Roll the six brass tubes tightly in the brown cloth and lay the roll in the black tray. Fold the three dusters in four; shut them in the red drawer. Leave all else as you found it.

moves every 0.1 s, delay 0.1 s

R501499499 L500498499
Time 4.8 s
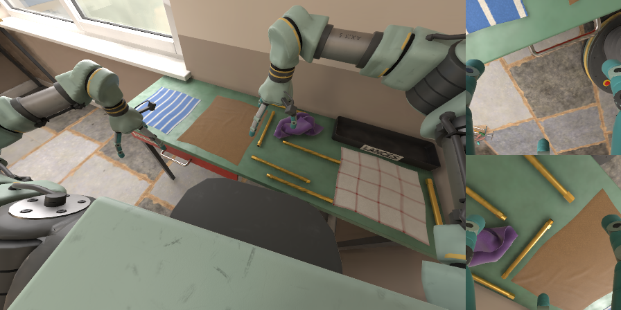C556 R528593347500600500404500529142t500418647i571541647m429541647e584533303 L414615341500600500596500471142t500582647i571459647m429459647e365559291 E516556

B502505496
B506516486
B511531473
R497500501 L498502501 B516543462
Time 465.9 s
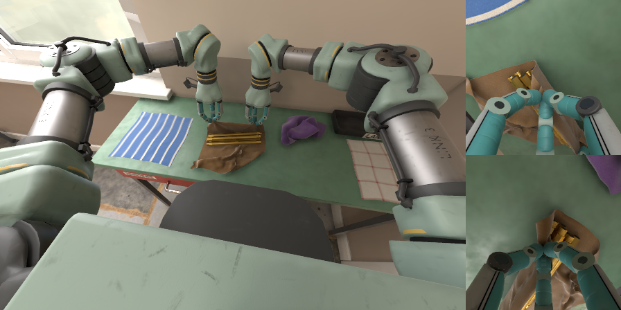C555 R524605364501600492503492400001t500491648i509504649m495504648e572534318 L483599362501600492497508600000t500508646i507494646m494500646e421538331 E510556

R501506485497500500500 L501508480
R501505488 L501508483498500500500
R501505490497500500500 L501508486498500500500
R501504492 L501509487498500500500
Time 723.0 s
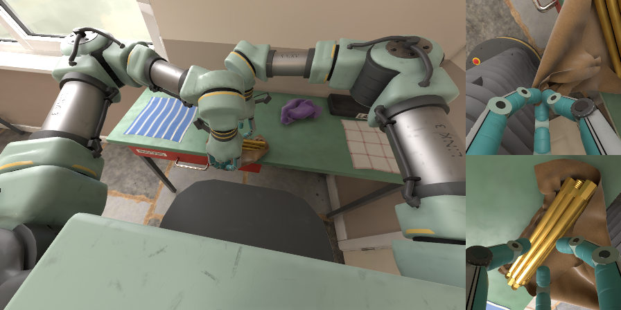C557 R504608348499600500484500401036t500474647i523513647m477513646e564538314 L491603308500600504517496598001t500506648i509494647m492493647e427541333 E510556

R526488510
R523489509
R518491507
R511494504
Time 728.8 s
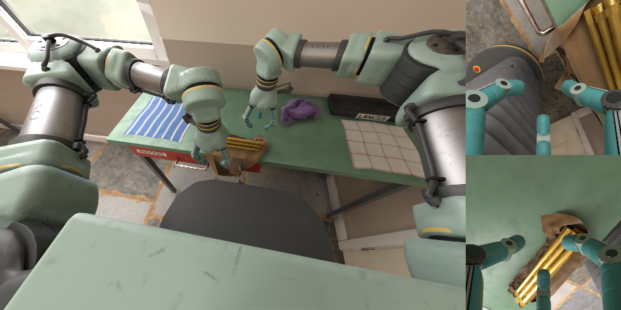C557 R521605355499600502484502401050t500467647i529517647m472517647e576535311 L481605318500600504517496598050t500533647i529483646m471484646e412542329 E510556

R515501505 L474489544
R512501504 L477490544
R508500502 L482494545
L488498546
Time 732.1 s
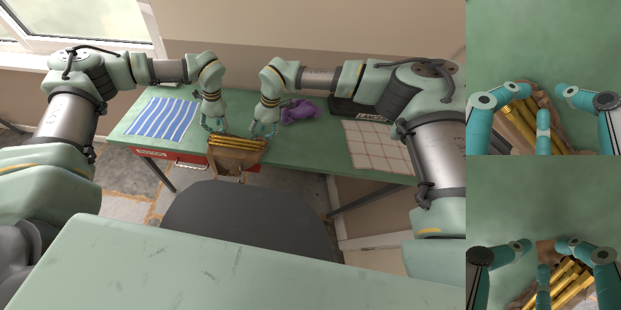C557 R526621355500600503484503401032t500476646i521512647m480512646e580545311 L479619361500600504517496599032t500524646i521488647m479488647e416548331 E510556

R500508498 L501508498
R500505499
hold
L500500499
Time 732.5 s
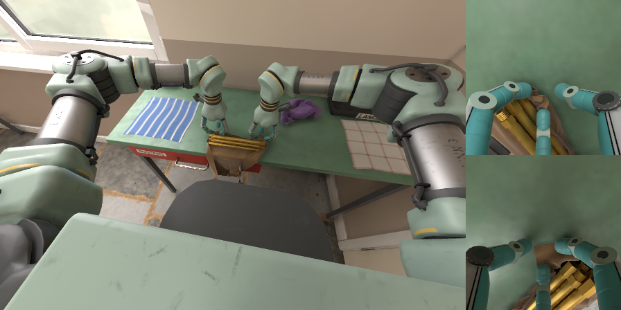C557 R526624355499600503485503401032t500476646i521512647m480512646e580547311 L479622361500600504517496598032t500524646i521488647m479488647e416550331 E510556

hold
hold
hold
hold
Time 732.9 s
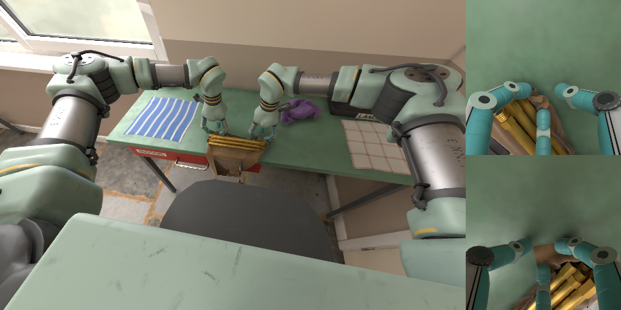C557 R526624355500600503485503401032t500476646i521512646m480512646e580547311 L479622361500600504517496598032t500524646i521488647m479488647e416551331 E510556

hold
hold
hold
hold
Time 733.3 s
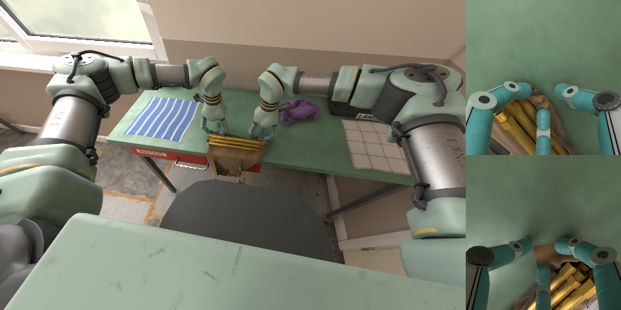C557 R526624355500600503485503401032t500476646i521512646m480512646e580547311 L479622361500600504517496598032t500524646i521488647m479488647e416551331 E510556

hold
hold
hold
hold
hold
hold
hold
hold
hold
Ri501500501
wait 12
Ri502500500
hold
hold
hold
hold
hold
Ri501500501m499501500
R501499499
hold
hold
hold
Ri501501501
hold
hold
hold
hold
hold
hold
hold
Ri502501500
hold
hold
hold
hold
hold
hold
hold
Ri501501501
hold
hold
hold
hold
hold
hold
Ri501500501
hold
hold
hold
hold
hold
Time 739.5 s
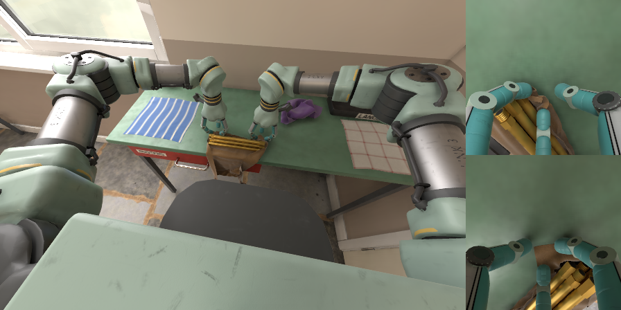C557 R526624355500600503484503401032t500476646i521512647m479513646e580547311 L479622361500600504517496598032t500524646i521488647m479488647e416551331 E510556

Ri501501500
hold
Rt500501500i498500500m501499500 Lt500499500i498501500m502501500
R500499498t500505500i496498500m504497500 Lt500495500i495503500m505503500
L501499498
R500499497t500505500i496497500m504498500 Lt500495500i495503500m505503500
Rt500505500i496497500m504498500 L500499497t500495500i495503500m505503500
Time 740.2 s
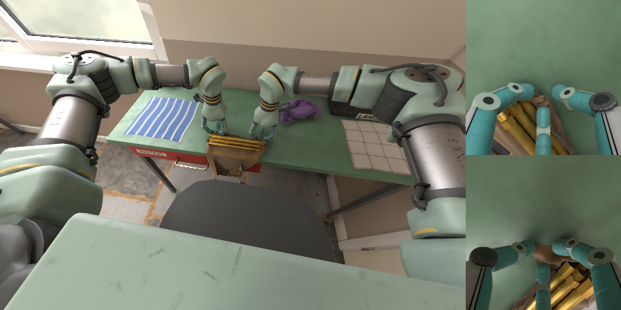C557 R526624355500600503484503401025t500480646i518510646m482510646e580547311 L479622361500600504517496598023t500520646i517490647m483490647e416551331 E510556

R500499497t500505500i496498500m504498500 Lt500495500i495503500m505503500
Rt500505500i496498500m504498500 Lt500495500i495503500m505503500
R500499497t500505500i496498500m504498500 L500499498t500495500i495503499m505503499
Rt500505500i496498500m504498500 Lt500495500i495503499m505503499
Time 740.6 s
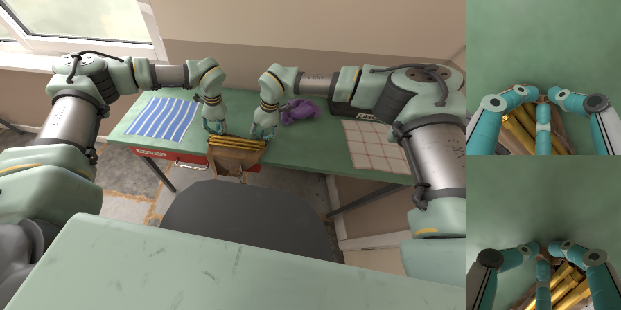C557 R526624355500600503484503401014t500486646i513508646m486508647e580547311 L479622361500600504517496598011t500514646i512493647m488493647e416551331 E510556

R500500497t500505500i496498500m504498500 L500499497t500495500i495503500m505503500
Rt500505500i496498500m504497500 Lt500495500i496502500m504502500
R500500497t500505500i496497500m504497500 Lt500495500i495502500m505502500
Rt500505500i496498500m504498500 L500499498t500495500i494503499m506503499
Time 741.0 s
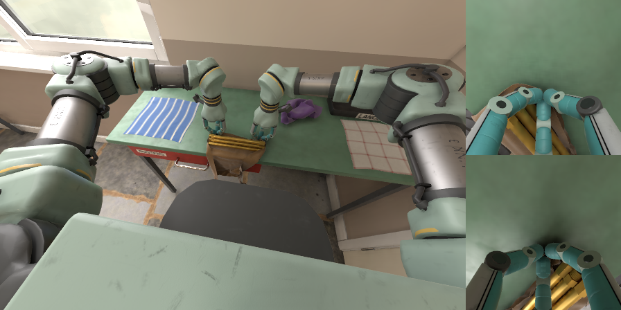C557 R525624354499600503485503401004t500492647i509505646m490505647e580547311 L479622360500600504517496598002t500508647i508496647m492496647e415551331 E510556

R500500497t500505500i496497500m505498500 Lt500494500
Rt500506500i495497500m505497500 L500499498t500494499i493504498m508504498
Rt500502499i494497499m502499499 L500499498t500495497i493503496m507504496
Ri493496498 Lt500483490i477512485m523513485
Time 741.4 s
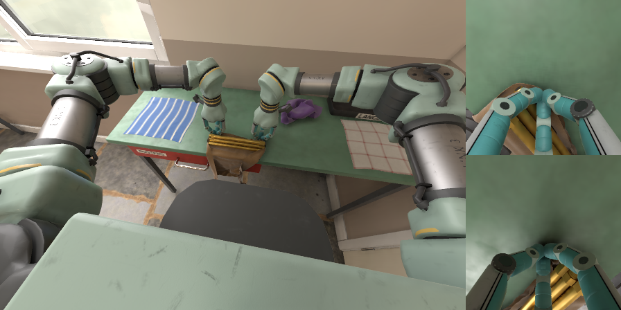C557 R525623354499600504485503401001t500494649i507504648m491505648e581547311 L479622360500600504517496598000t500506648i508496649m493496649e415551331 E510556

Rt500513493i487493492m514492492 Lt500473481i465520470m535520469
R500501498t500524486i475486480m528485480 Lt500468476i460522461m540522460
Rt500533477i465480465m539479465
Rt500534475i464479463m539478463 Lt500470477i463523462
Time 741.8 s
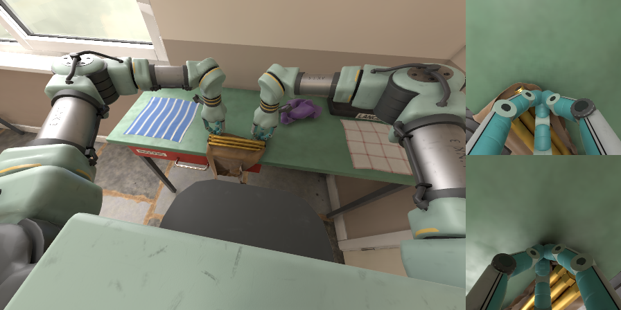C557 R525624354499600503485503401000t500495648i505503648m491504648e581547311 L479622360500600504517496598000t500504647i504495648m495496648e415551331 E510556

Rt500533475
Lm538523461
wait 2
L501499499
R501500499 L501498500
R501499500 L501497501
R502497502 L500495503
R503495505 L499494506
R504494507 L498493508
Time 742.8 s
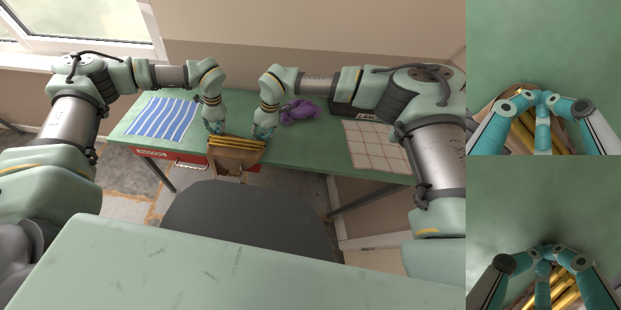C557 R526623354499600503485503401000t500495648i505503648m491504648e581547311 L479622360500600504517496598000t500504647i505496648m495496648e415551331 E510556

R504494508 L497494510
R504495509 L497496510
R505496510 L496498511
R505496511 L496499512
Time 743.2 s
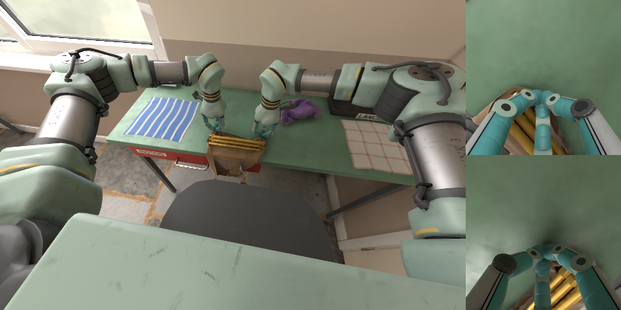C557 R527622356500600503484503401000t500495648i505503648m491504648e580546311 L478620363500600504517496599000t500504647i505496648m495496648e416550331 E510556

R506497511 L496499512
R505497510 L496499512t500495497i492506494m509506494
R505498510 L496499512t500497497i493505495m507504494
R505498509 L496499511t500497497i494504495m507504495
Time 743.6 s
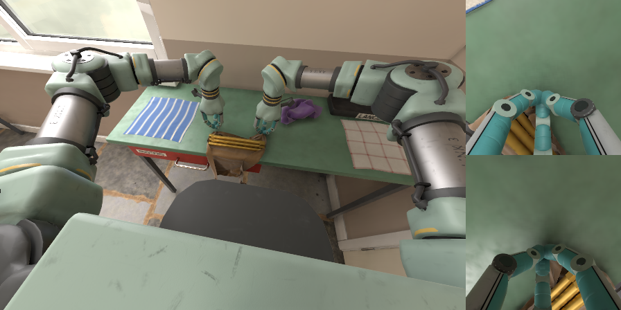C557 R528622360500600503484503401000t500495648i505503648m491504648e579546311 L477620367500600504517496598000t500504647i505496648m494496649e416550331 E510556

R504498508 L497499509t500491494i487507491m514507490
R503498506 L498499507t500493496i489506493m512506493
R502498503 Lt500497498i494503497m506503496
Li495503497m506502497
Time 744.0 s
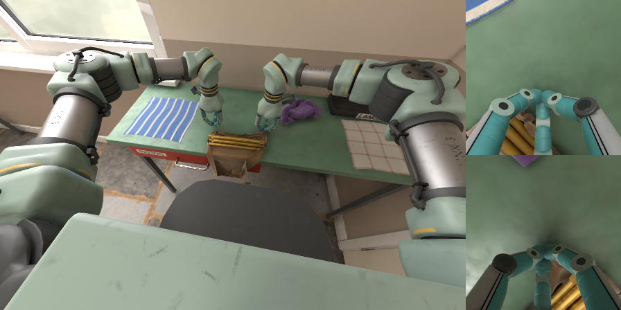C557 R529621363499600503484503401000t500495648i505503648m491504648e578546312 L476621371500600504517496598000t500505646i506495647m494496648e417550331 E510556

Lt500498498m506502497
hold
Li494503497
hold
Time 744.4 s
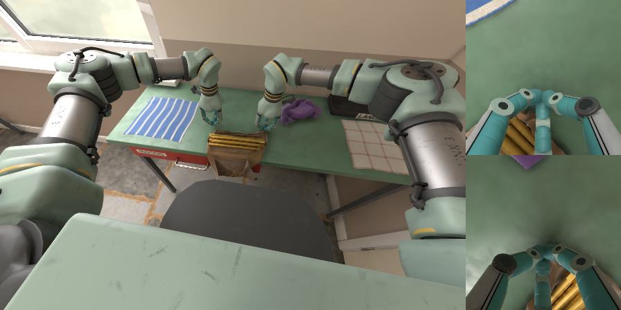C557 R530621363500600503485503401000t500495648i505503648m491504648e578546312 L476621372500600504517496598000t500506646i506495647m493495648e417550331 E510556

hold
hold
hold
hold
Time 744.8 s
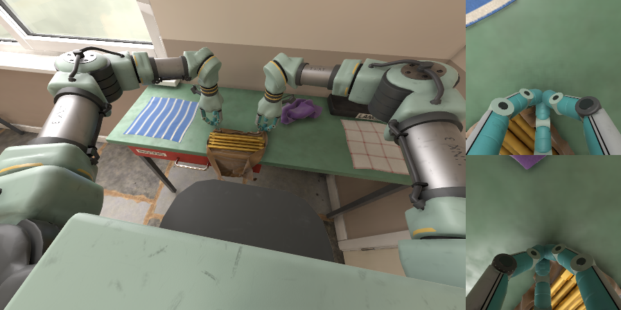C557 R530621363500600503485503401000t500495648i505503648m491504648e578546312 L476621372500600504517496598000t500506646i506495647m493495648e417550331 E510556

hold
hold
hold
hold
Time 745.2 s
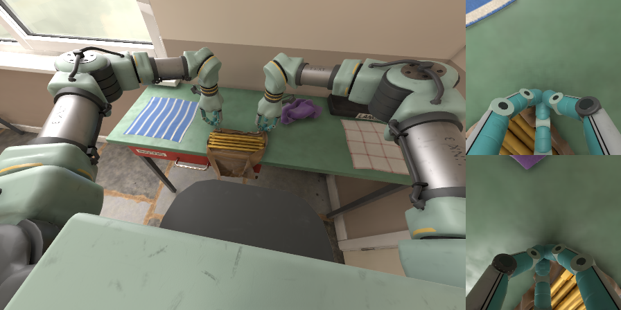C557 R530621363500600503484503401000t500495648i505503648m491504648e578546312 L476621372500600504517496598000t500506646i506495647m493495648e417550331 E510556

hold
hold
Li495502497
hold
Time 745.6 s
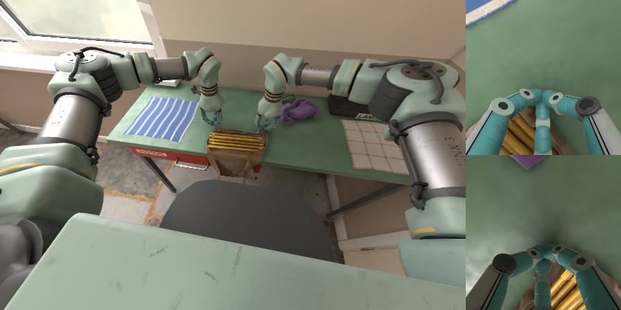C557 R530621363500600503484503401000t500495648i505503648m491504648e578546312 L476621372500600504517496598000t500506646i506495647m493495648e417550331 E510556

hold
hold
hold
hold
